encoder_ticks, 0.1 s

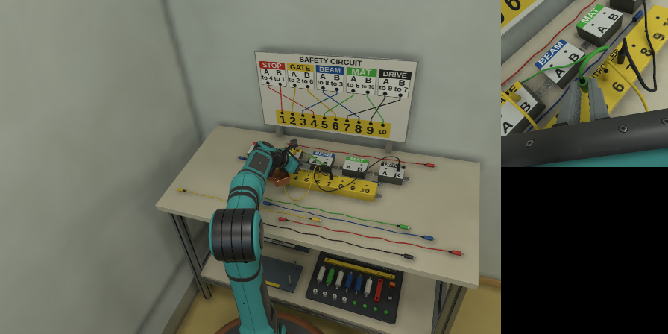R joints -17 -6 121 -61 50 -87, 674 37 103, 60 -51 -62, -64 -76 0, 12. Base. Camera -440 -353 1150, 66 38 -66, 39 -91 -14
1850,1982,3426,1359,2613,1058,12,0,0,2048

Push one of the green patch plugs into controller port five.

1851,1983,3428,1358,2612,1060,0,0,0,2048
